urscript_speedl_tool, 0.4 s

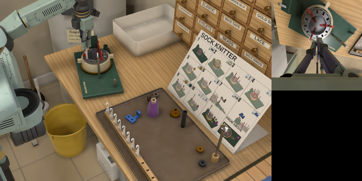R -208 850 1209, -1 100 0, 70 1 -72, 3. Base. Camera 1016, 1 68 73, 100 -2 0

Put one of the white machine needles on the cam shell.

speedl(in_tool([0.000, 0.000, 0.078, 0.01, 0.01, -0.01]), a=5)
rq_move(255)
set_base([0.000, 0.000, 0.000])
